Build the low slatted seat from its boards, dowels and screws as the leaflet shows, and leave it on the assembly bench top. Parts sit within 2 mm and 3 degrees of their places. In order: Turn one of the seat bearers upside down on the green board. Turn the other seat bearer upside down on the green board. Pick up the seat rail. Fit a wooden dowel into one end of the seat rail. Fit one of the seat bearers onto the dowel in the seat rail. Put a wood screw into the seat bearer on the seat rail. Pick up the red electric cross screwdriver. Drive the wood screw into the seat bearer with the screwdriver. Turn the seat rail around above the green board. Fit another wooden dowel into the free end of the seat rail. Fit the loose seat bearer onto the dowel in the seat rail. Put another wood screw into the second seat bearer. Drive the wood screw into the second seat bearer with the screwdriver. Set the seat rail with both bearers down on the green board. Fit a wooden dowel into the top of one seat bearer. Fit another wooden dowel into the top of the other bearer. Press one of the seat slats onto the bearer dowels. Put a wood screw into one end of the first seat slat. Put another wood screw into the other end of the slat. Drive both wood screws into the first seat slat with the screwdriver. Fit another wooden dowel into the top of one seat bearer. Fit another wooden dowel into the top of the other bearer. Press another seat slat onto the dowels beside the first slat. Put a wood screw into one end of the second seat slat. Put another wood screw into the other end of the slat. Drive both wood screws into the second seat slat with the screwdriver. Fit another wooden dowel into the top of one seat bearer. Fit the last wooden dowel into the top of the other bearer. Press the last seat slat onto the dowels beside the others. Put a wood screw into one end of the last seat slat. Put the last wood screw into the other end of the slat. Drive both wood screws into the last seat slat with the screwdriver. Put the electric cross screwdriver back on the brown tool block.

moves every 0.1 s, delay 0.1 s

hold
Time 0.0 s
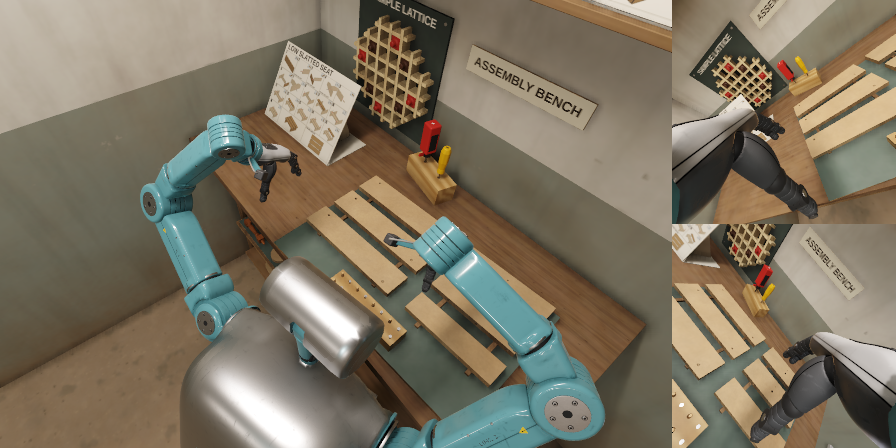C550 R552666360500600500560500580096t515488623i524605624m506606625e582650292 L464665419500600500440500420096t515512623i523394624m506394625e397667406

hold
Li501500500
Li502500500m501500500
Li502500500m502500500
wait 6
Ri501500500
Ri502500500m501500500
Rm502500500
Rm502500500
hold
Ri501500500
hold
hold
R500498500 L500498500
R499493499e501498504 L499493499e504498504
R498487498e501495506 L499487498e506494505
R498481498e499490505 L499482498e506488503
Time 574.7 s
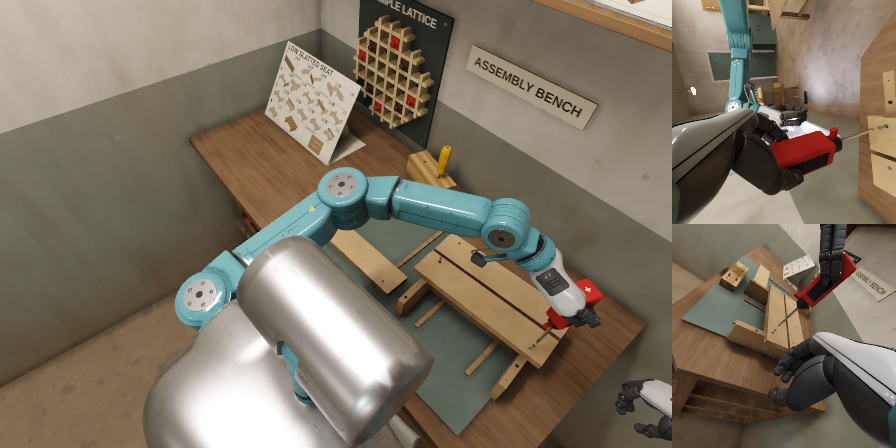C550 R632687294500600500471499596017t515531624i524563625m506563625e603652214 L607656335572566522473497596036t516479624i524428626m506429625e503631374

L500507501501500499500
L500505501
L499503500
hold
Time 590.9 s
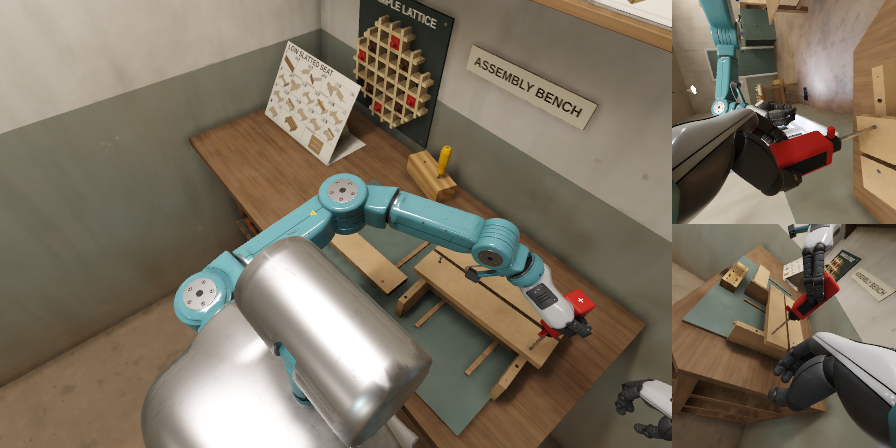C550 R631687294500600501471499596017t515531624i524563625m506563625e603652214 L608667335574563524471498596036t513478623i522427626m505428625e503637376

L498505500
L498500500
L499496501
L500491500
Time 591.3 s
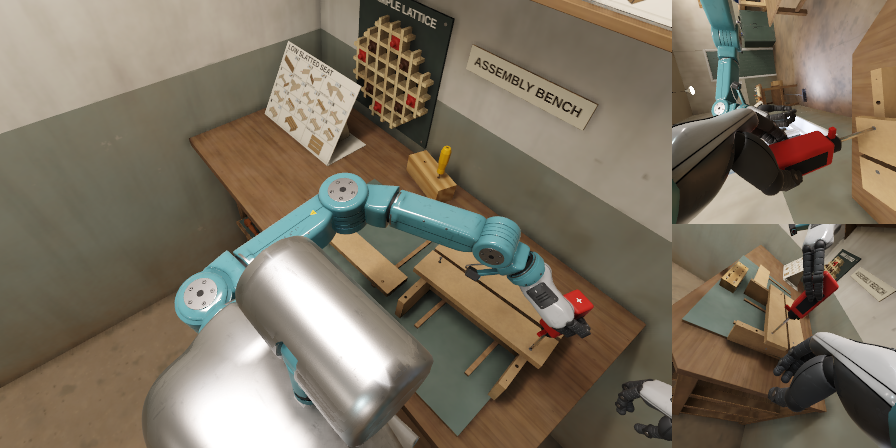C550 R632687294500600500471499596017t515531624i524563625m506563625e603652214 L607666335573565523472497596036t515479624i523427626m506429625e503636376

L499486501
L492481509500499500500e492488506
L485477520500498500500e482483514
L477476532500497500500
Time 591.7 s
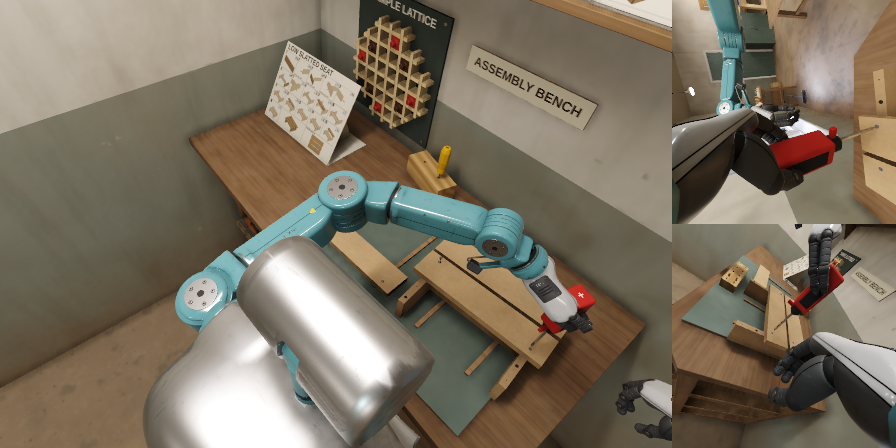C550 R632687294500600501471499596017t515531624i524563625m506563625e603652214 L606661336572565523472497596036t516479624i524427626m506429625e502634376

L472476539500496500500
L468478545500495500500
L465482548500495500500
L463486551500495499500e458498526
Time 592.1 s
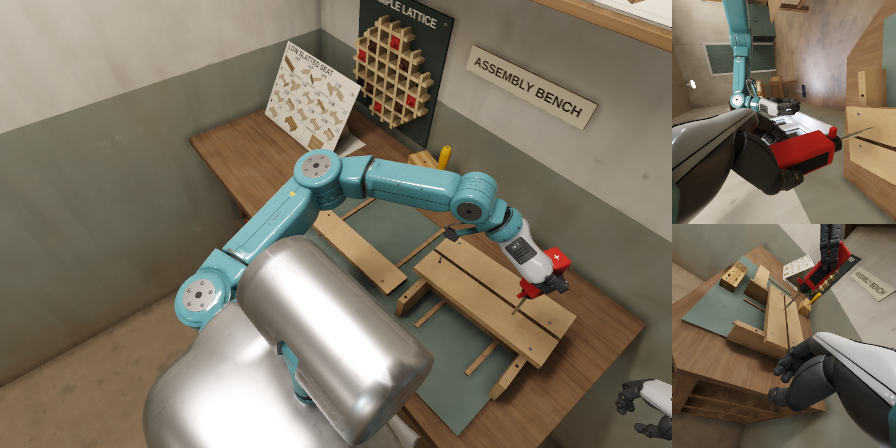C550 R632687294500600501471499596017t515531624i524563625m506563625e603652214 L595652352571565527467497594036t516479624i524427626m506429625e489629386

L463491551500496500500e456501523
L464496550501496500500e458506520
Re500497500 L465501548501495500500e461509517
L469506544500495500500e465509513
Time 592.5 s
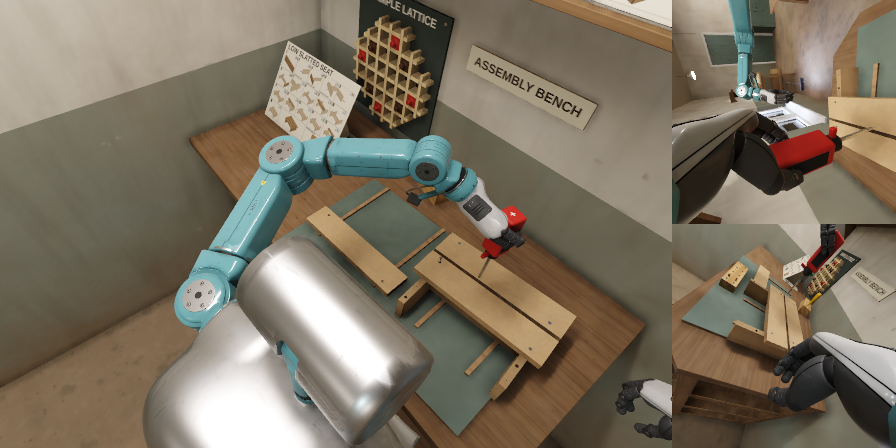C550 R632687294500600501471499596017t515531624i524563625m506563625e603652214 L580648373570564532461497592036t516479624i524427626m506429625e472630396

L473509537500496500500
L478514529500497500500
L484515522500497500500
L491515513
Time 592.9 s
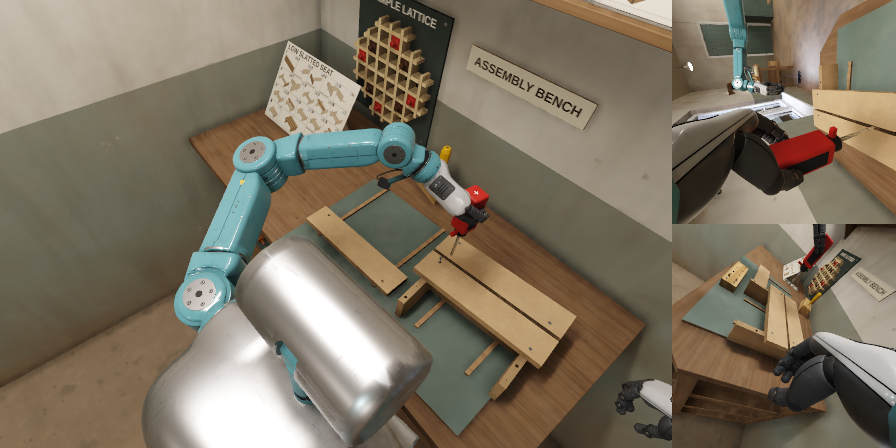C550 R632687294500600500471499596017t515531624i524563625m506563625e603651214 L568652389568564536456497589036t516479624i524427626m506429625e458635401

L496515505
L499509501
L500503500500499501500
L500499500
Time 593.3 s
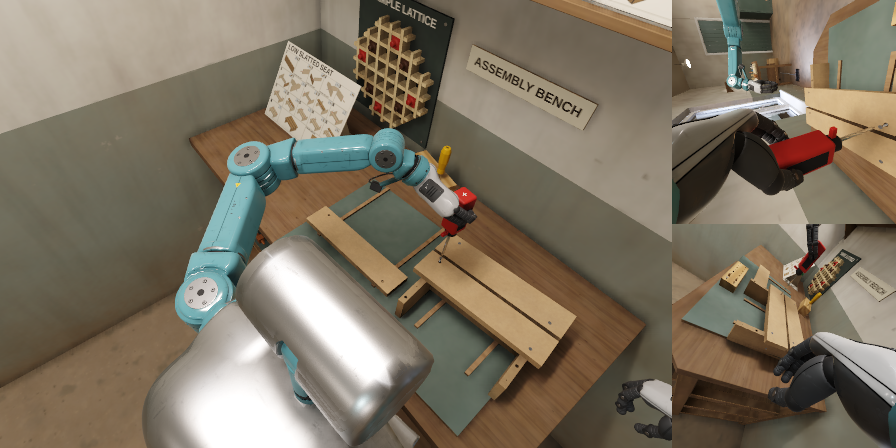C550 R632687294500600500471499596017t515531624i524563625m506563625e603651214 L566657393567564537454497589036t516479624i524427626m506429625e455638402

hold
hold
hold
hold
L500504500501500499500
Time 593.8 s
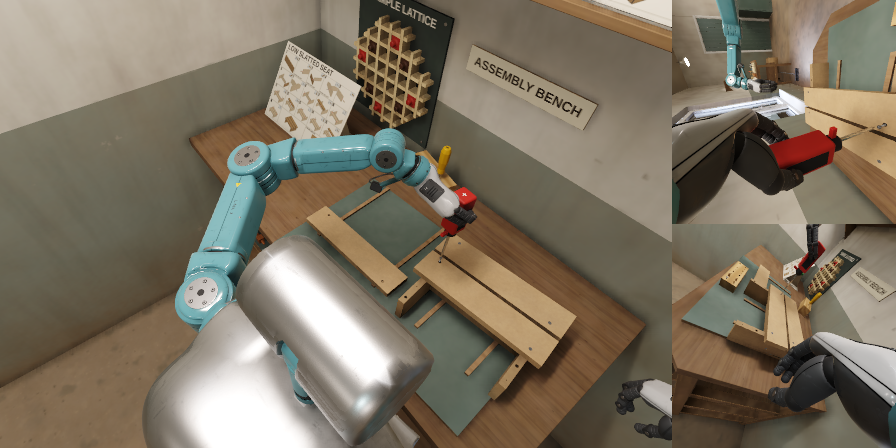C550 R632687294500600500471500596017t515531624i524563625m506563625e603651214 L566657393566564538453496588036t516479624i524427626m506429625e455638402

L500509501
L500508502
hold
hold
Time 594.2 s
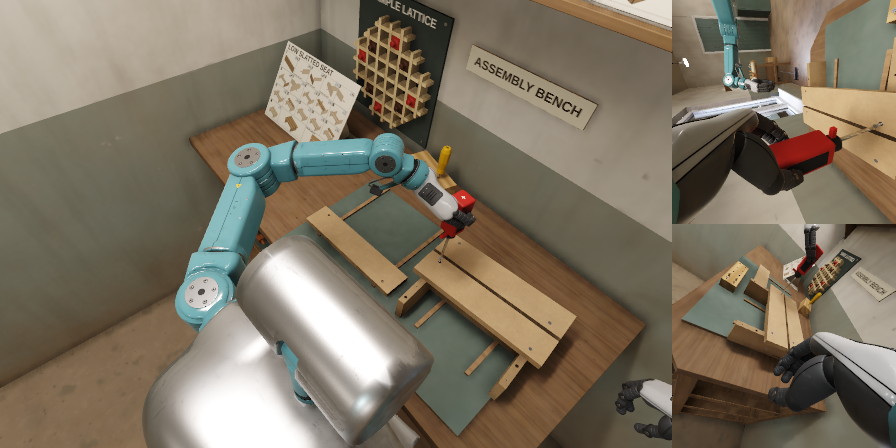C550 R632687294500600500471500596017t515531624i524563625m506563625e603651214 L566660394567563538453496588036t516479624i524427626m506429625e455639402

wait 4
L499499499
L499500498
L499501499
hold
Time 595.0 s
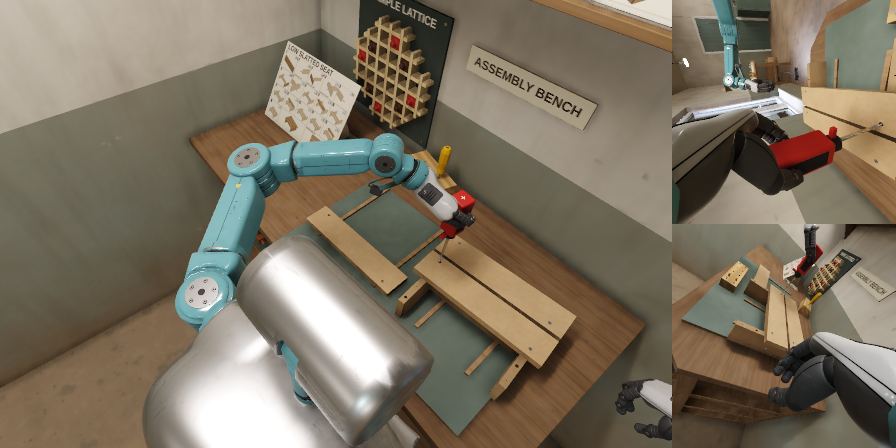C550 R632687294500600500471500596017t515531624i524563625m506563625e603651214 L566660393567563538453496588036t516479624i524427626m506429625e455639402

L500502500
L500502500
L500502500
L500502500
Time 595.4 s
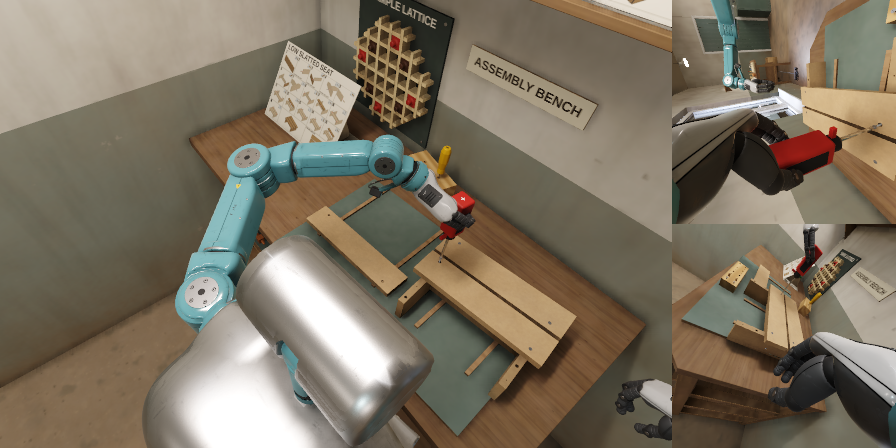C550 R632687294500600500471499596017t515531624i524563625m506563625e603651214 L566661393567563538453496588036t515479624i524427626m506429625e455640402

L500504500
L500505500
L500506500
L500508501e499500500
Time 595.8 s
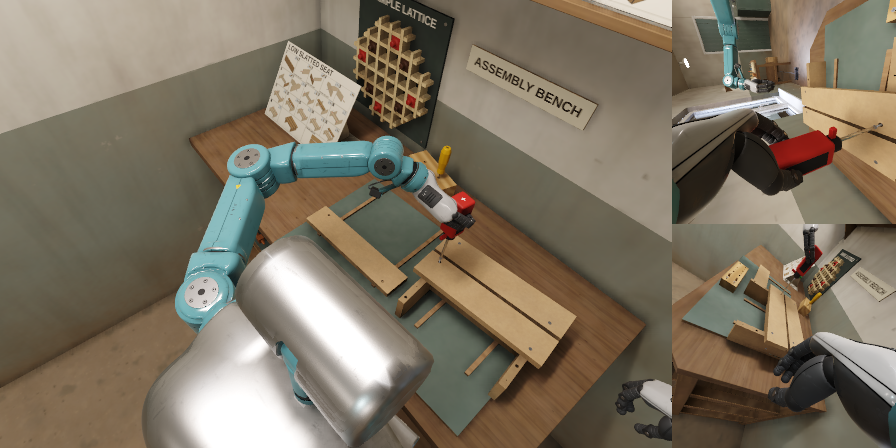C550 R632687294500600501471499596017t515531624i524563625m506563625e603651214 L566661393568563538453496588036t514479624i523428626m506429625e455640402

L500510501e500500500
L500509501
L500510501
hold
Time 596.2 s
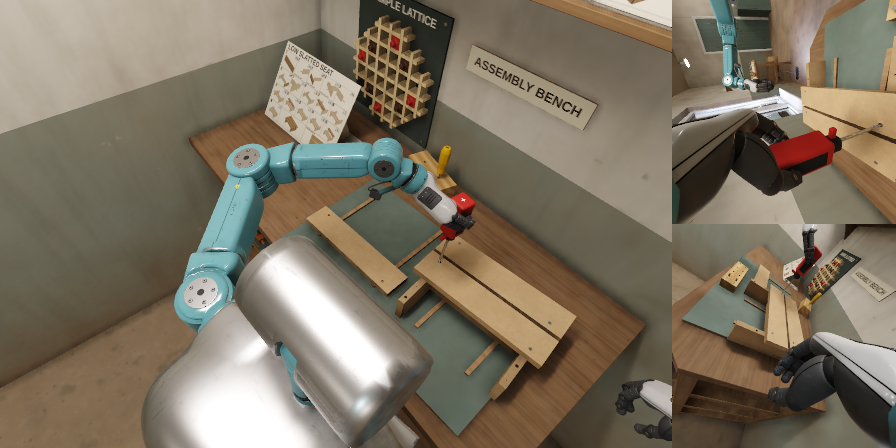C550 R632687294500600501471499596017t515531624i524563625m506563625e603651214 L566662393568562539453496588036t514479624i523428626m506429625e454640402

hold
hold
L500509501
L500509501
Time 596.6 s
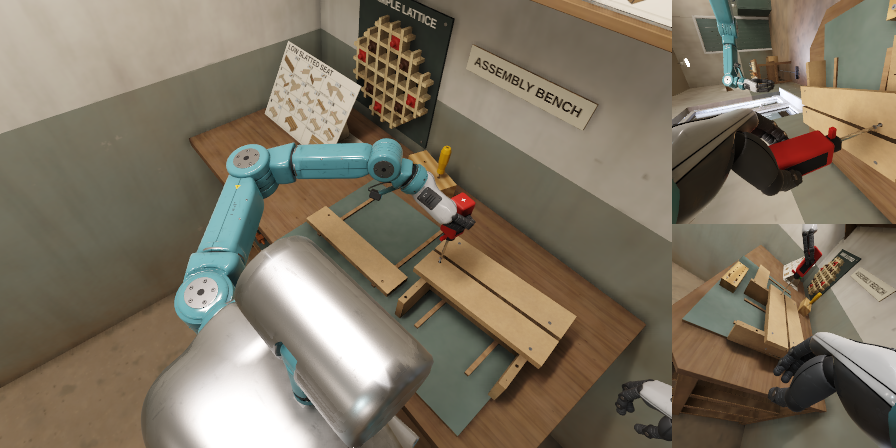C550 R632687294500600501471499596017t515531624i524563625m506563625e603651214 L566662393568562539453497588036t514479624i523428626m506429625e454640402

L500509501
hold
hold
hold
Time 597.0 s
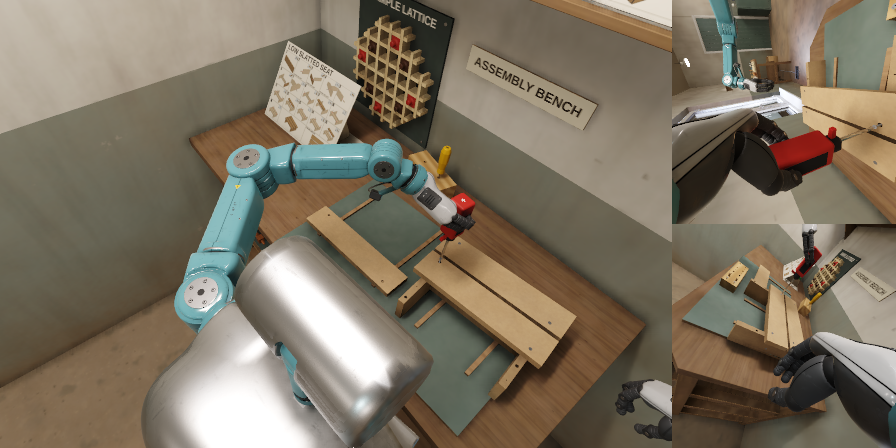C550 R632687294500600501471499596017t515531624i524563625m506563625e603651214 L566662393568562539453497588036t514479624i523428626m506429625e454640402

hold
hold
hold
hold
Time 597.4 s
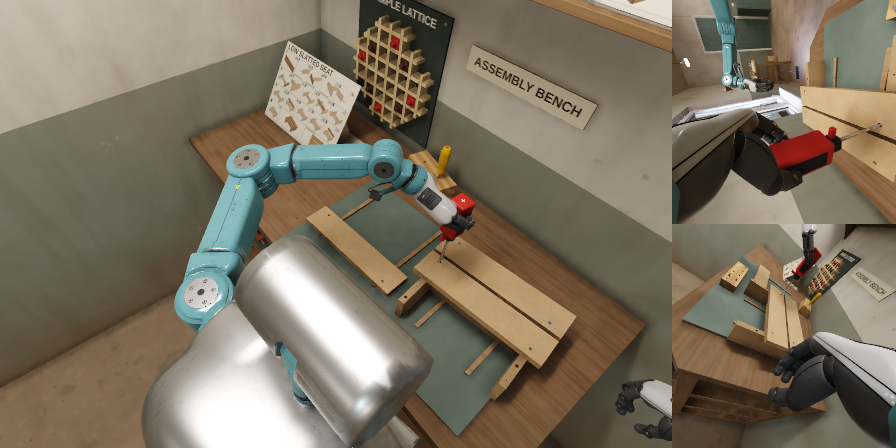C550 R632687294500600501471499596017t515531624i524563625m506563625e603651214 L566663393568562539453497588036t514479624i523428626m506429625e454640402

L500508501500501501500
hold
L500509501
L500510501
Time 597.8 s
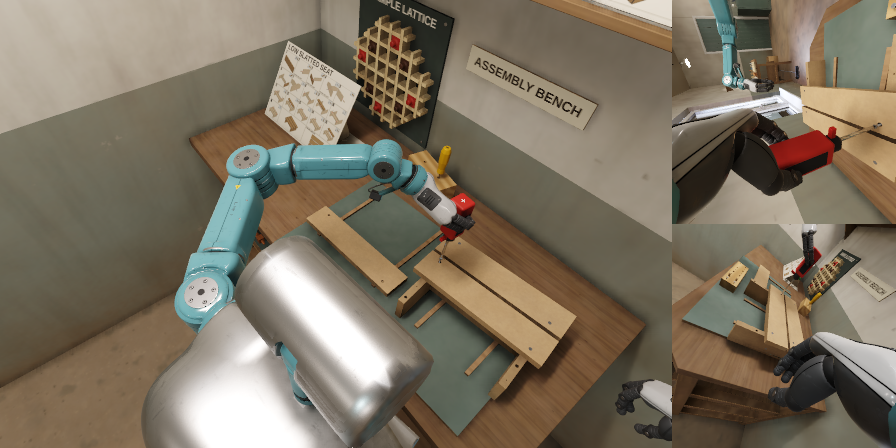C550 R632687294500600501471499596017t515531624i524563625m506563625e603651214 L566663393568562539453497588036t514479624i523428626m506429625e454641402

hold
hold
hold
L500510501
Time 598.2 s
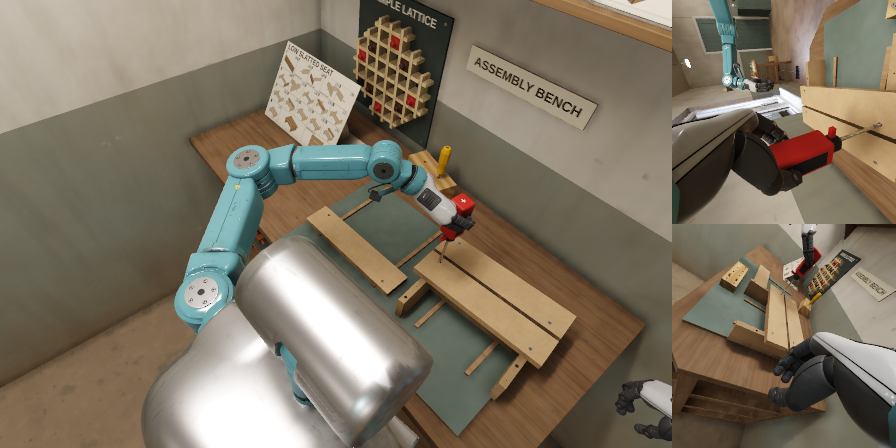C550 R632687294500600501471499596017t515531624i524563625m506563625e603651214 L566663393568562539453497588036t514479624i523428626m506429625e454641402

hold
hold
hold
L500510501
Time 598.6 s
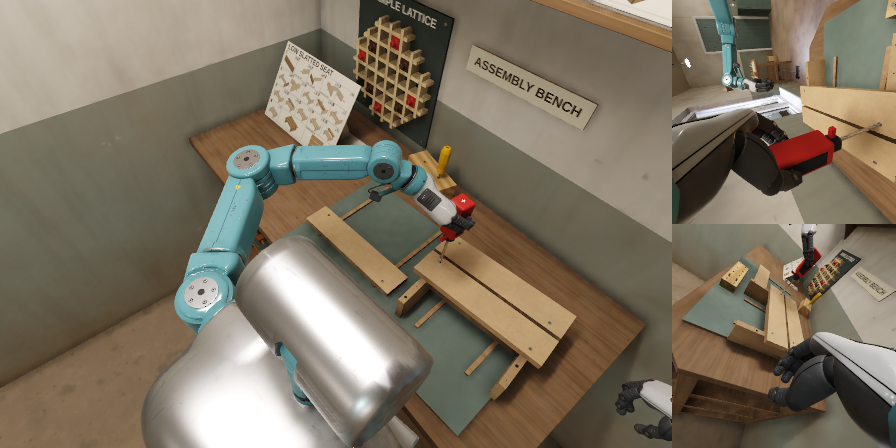C550 R632687294500600501471499596017t515531624i524563625m506563625e603651214 L566663393568562539453497588036t514479624i523428626m506429625e454641402

hold
hold
L499510500
hold
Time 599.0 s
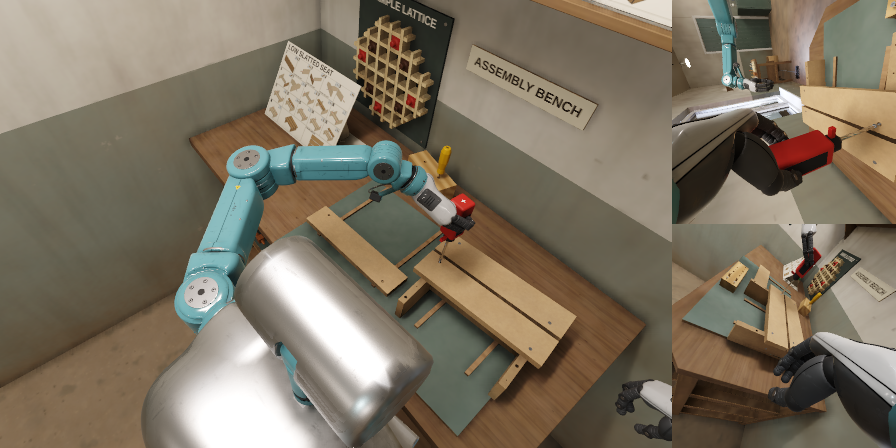C550 R632687294500600501471499596017t515531624i524563625m506563625e603651214 L566663393568562539453497588036t514479624i523428626m506429625e454641402

L500511501
hold
hold
hold
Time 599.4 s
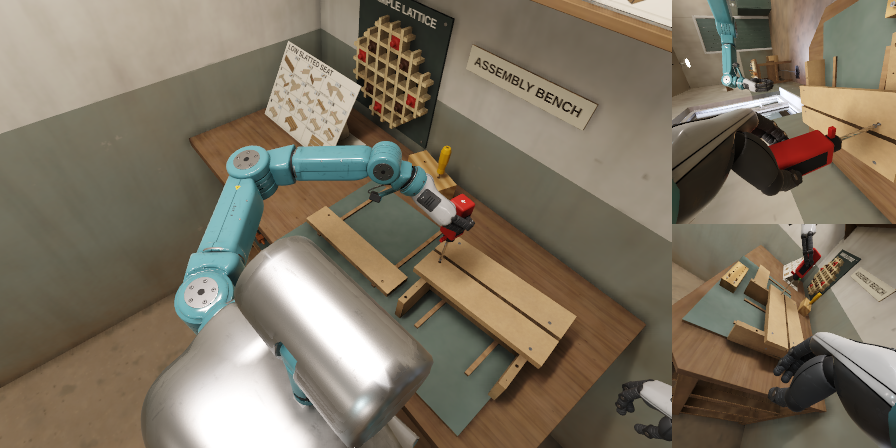C550 R632687294500600501471499596017t515531624i524563625m506563625e603651214 L566664393568562539453497588036t514479624i523428626m506429625e454641402

hold
L500511500
hold
hold
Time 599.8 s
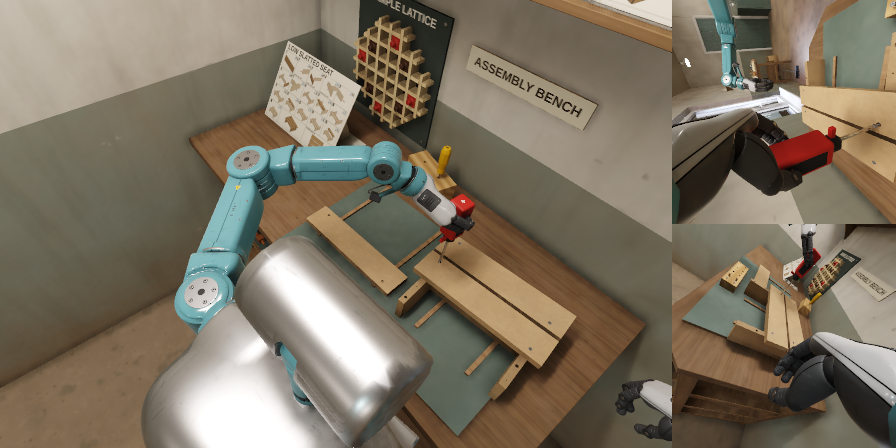C550 R632687294500600501471499596017t515531624i524563625m506563625e603651214 L566664393568562539453497588036t514479624i523428626m506429625e454641402

L499511501
hold
L500511501
hold
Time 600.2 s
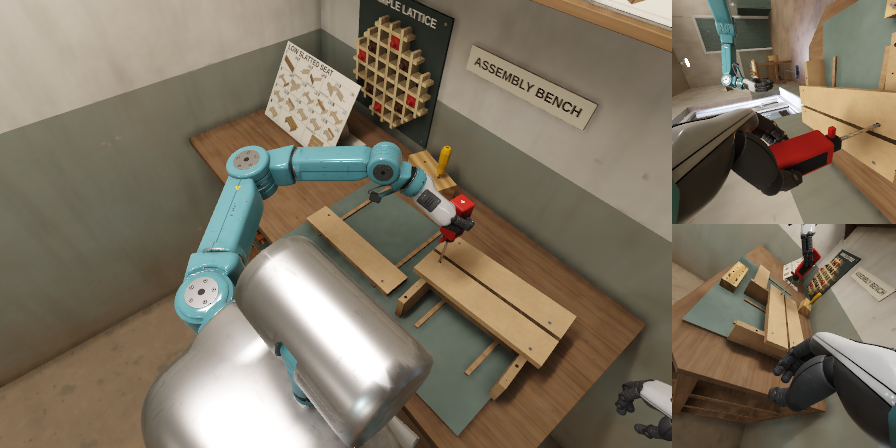C550 R632687294500600501471499596017t515531624i524563625m506563625e603651214 L566664393568562539453497588036t514479624i523428626m506429625e454641402

hold
L500512500
hold
hold
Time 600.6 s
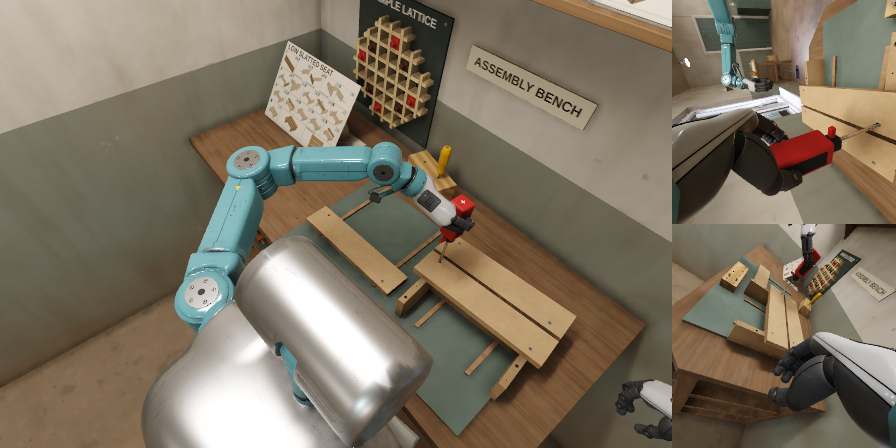C550 R632687294500600501471499596017t515531624i524563625m506563625e603651214 L566664393568562539453497588036t514479624i523428626m506429625e454641402

hold
L500512501
hold
hold
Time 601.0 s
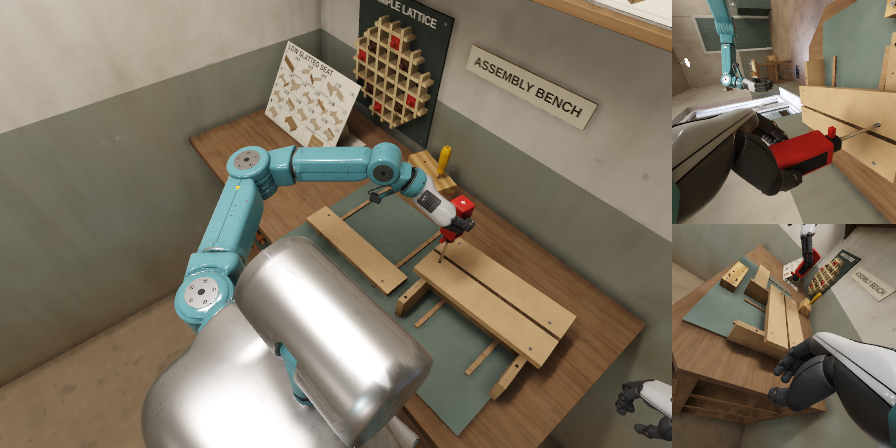C550 R632687294500600501471499596017t515531624i524563625m506563625e603651214 L566664393568562539453497588036t513479624i523428626m506429625e454641402

L499512501
hold
L500512501
hold
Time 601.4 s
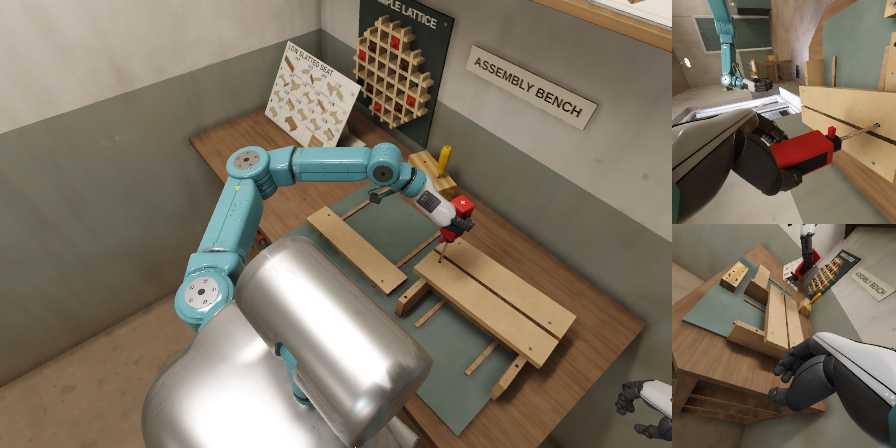C550 R632687294500600501471499596017t515531624i524563625m506563625e603651214 L566664393568562539453497588036t513479624i523428626m506429625e454642402

L500513501
hold
hold
hold
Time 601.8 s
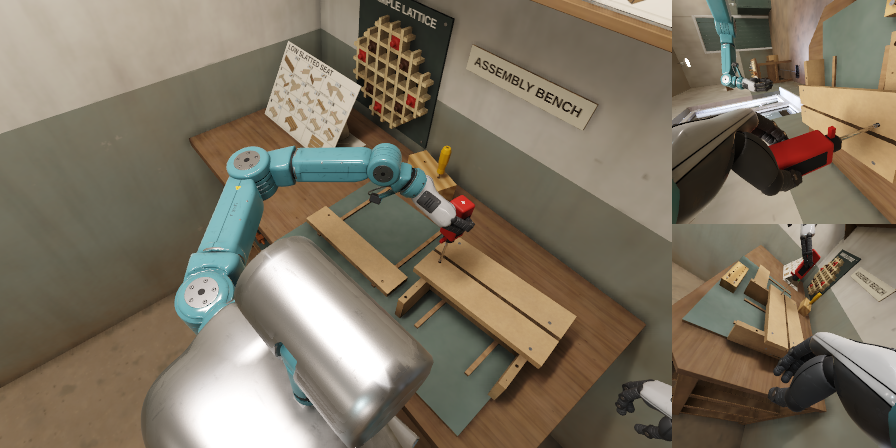C550 R632687294500600501471499596017t515531624i524563625m506563625e603651214 L566665393569561539453497588036t513479624i523428626m506429625e454642402

hold
L500513501
hold
hold
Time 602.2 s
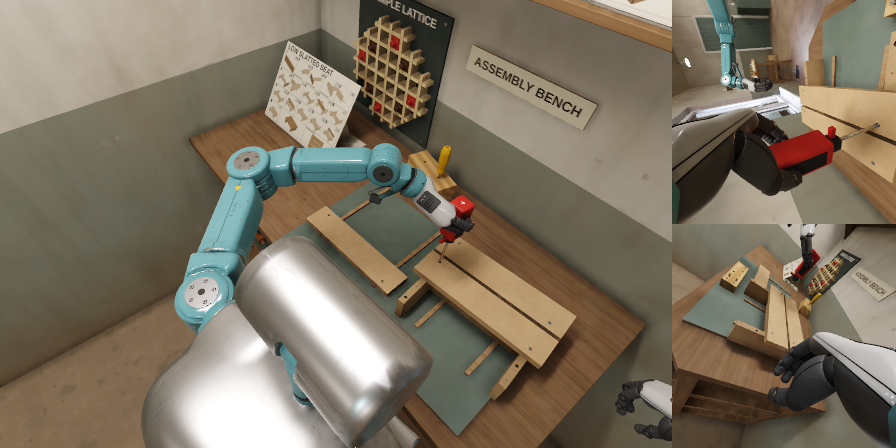C550 R632687294500600501471499596017t515531624i524563625m506563625e603651214 L566665393569561539453497588036t513479624i523427626m506429625e454642402

L499513500
hold
L500513501
L500514501
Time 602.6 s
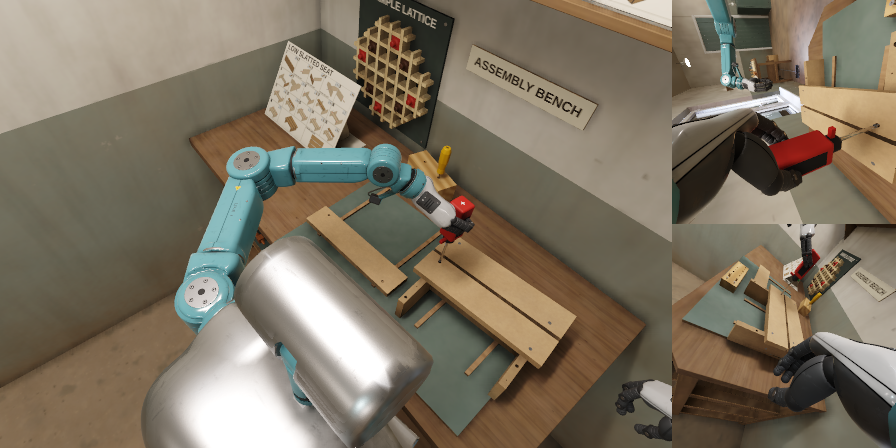C550 R632687294500600501471499596017t515531624i524563625m506563625e603651214 L566665393569561539453497588036t513479624i523427626m506429625e454642402

hold
hold
hold
hold
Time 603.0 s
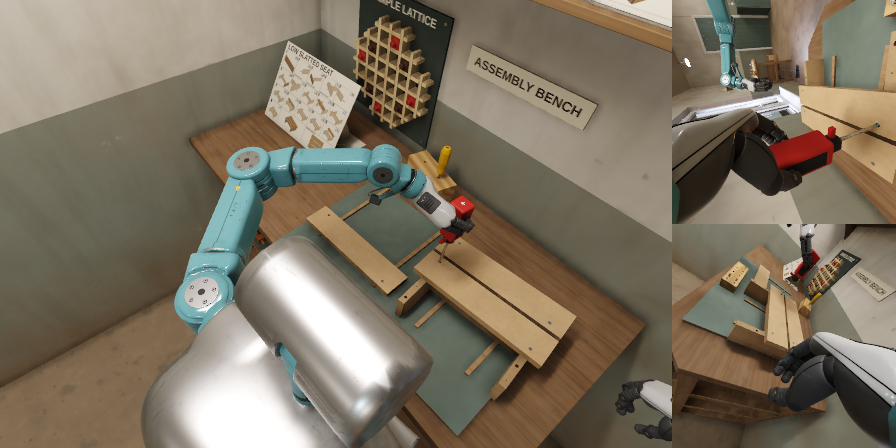C550 R632687294500600501471499596017t515531624i524563625m506563625e603651214 L566665393569561539452497588036t513479624i523427626m506429625e454642402

L500514501
hold
L499514501
L499514501
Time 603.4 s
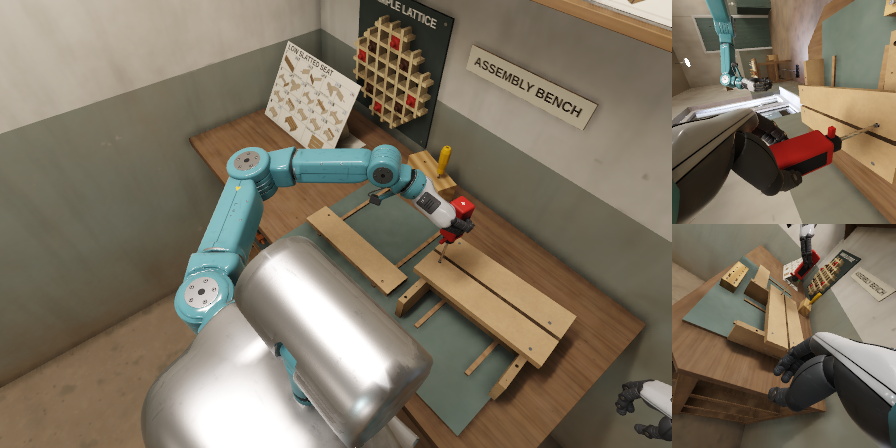C550 R632687294500600501471499596017t515531624i524563625m506563625e603651214 L566665393569561539452497588036t513479624i523427626m506429625e454642402

hold
L500514501
hold
hold
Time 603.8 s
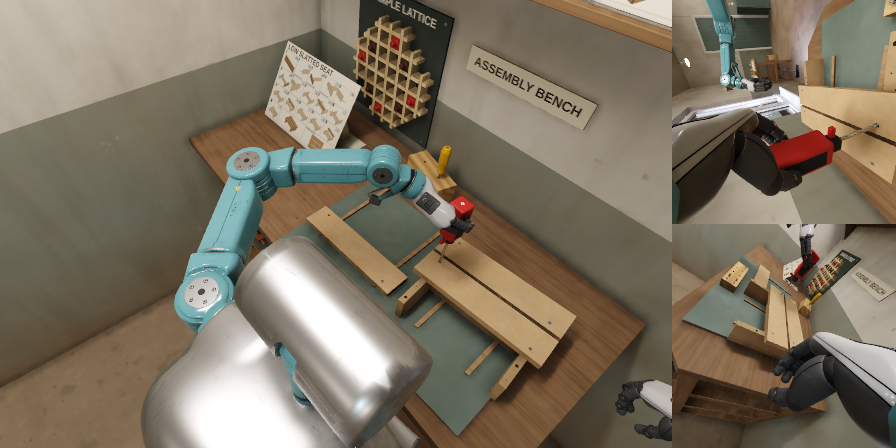C550 R632687294500600501471499596017t515531624i524563625m506563625e603651214 L566665393569561539452497588036t513479624i523427626m506429625e454642402

hold
hold
hold
hold
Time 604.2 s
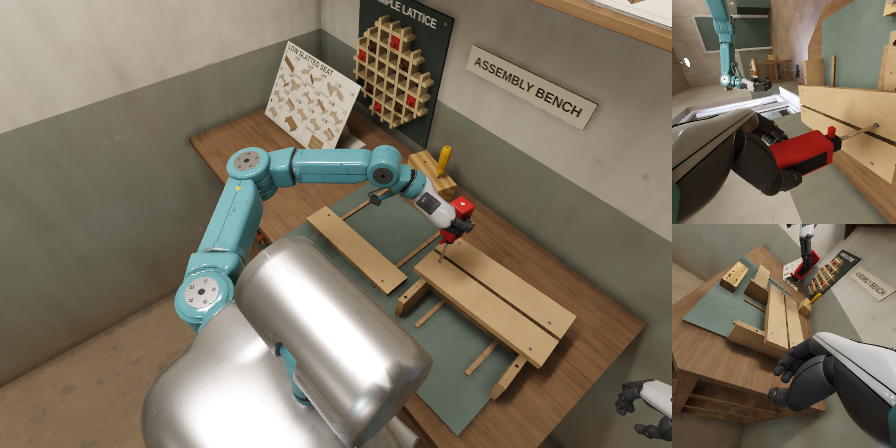C550 R632687294500600501471499596017t515531624i524563625m506563625e603651214 L566666393569561539452497588036t513479624i523427626m506429625e454642402

hold
hold
hold
hold
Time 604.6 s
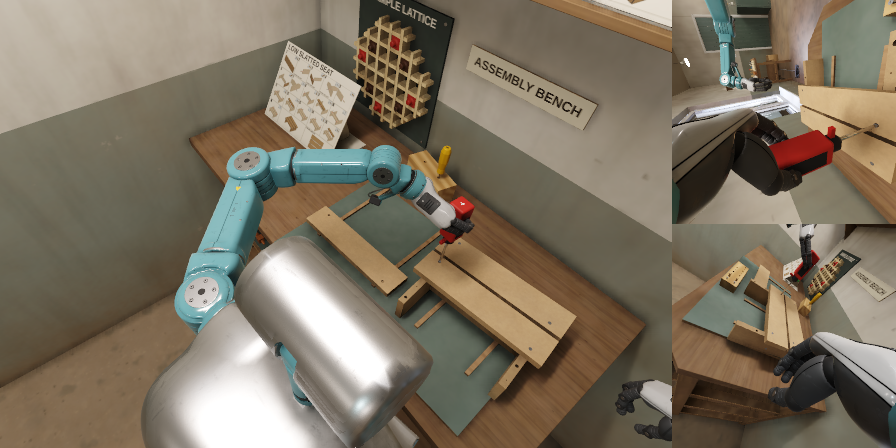C550 R632687294500600501471499596017t515531624i524563625m506563625e603651214 L566666393569561539452497588036t513479624i523427626m506429625e454642402

L499513501
hold
hold
L500514501
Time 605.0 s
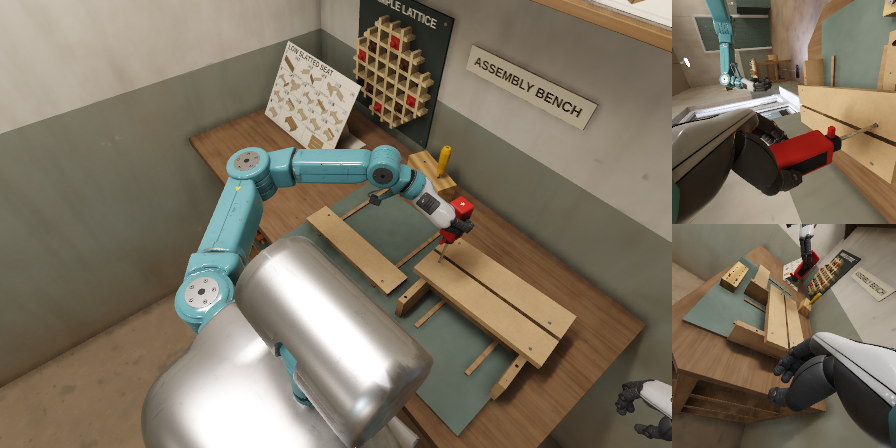C550 R632687294500600501471499596017t515531624i524563625m506563625e603651214 L566666393569561539452497588036t514479624i523427626m506429625e454642402

hold
hold
hold
L499514500
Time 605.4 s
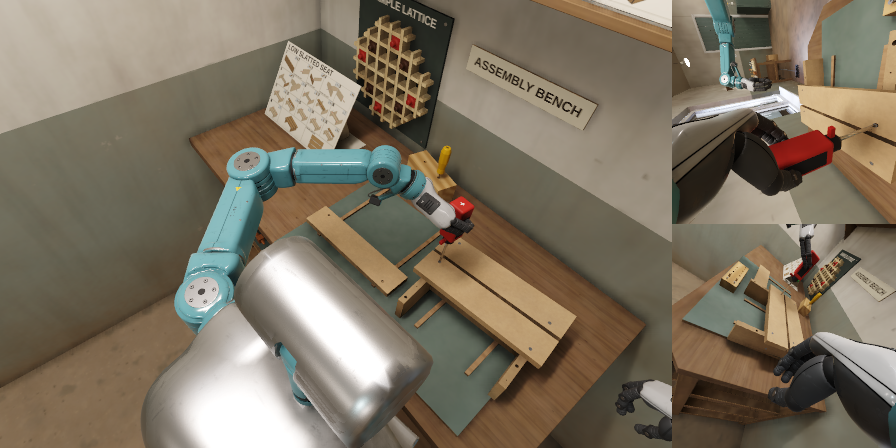C550 R632687294500600501471499596017t515531624i524563625m506563625e603651214 L566666393569561539452497588036t513479624i523427626m506429625e454642402

hold
L499515501
hold
L500515501
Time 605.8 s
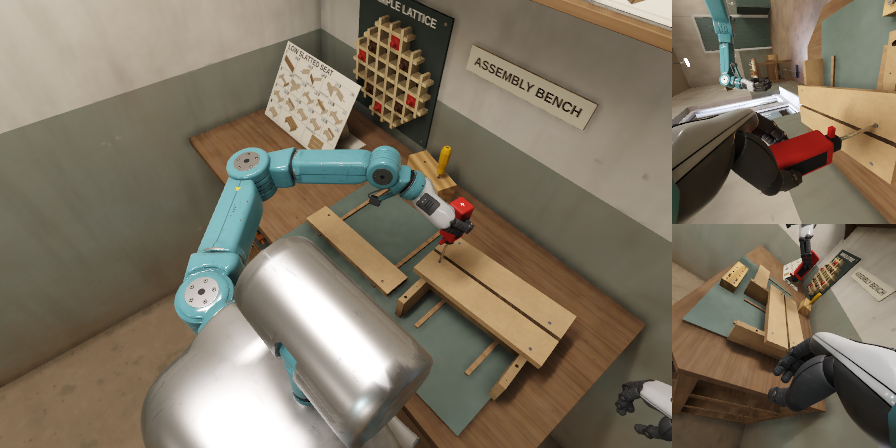C550 R632687294500600501471499596017t515531624i524563625m506563625e603651214 L566666393569561539452497588036t513479624i523427626m505429625e454643402

hold
hold
hold
L499515501
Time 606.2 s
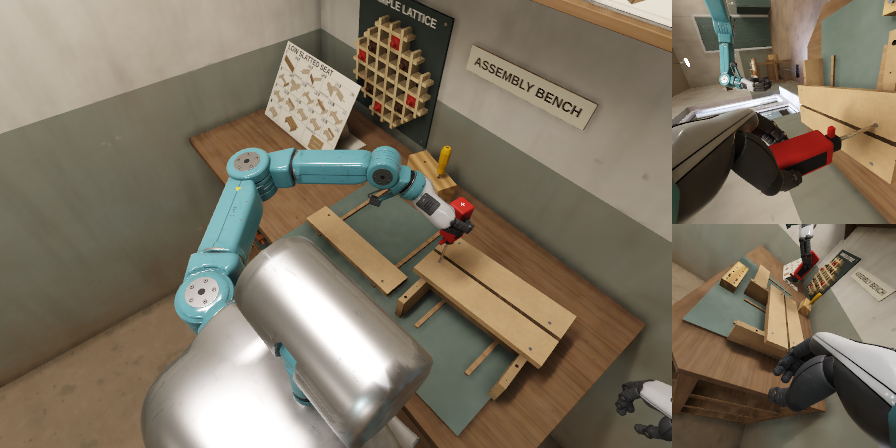C550 R632687294500600501471499596017t515531624i524563625m506563625e603651214 L566666393569561539452497588036t513479624i523427626m505429625e454643402

hold
L500515501
L500516501
hold
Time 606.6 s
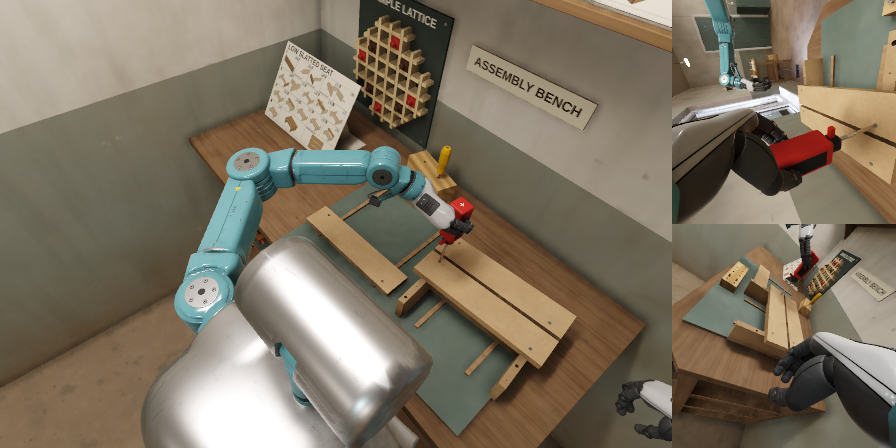C550 R631687294500600501471499596017t515531624i524563625m506563625e603651214 L566666393569561539452497588036t513479624i522427626m505429625e454643402

hold
hold
hold
L499516501
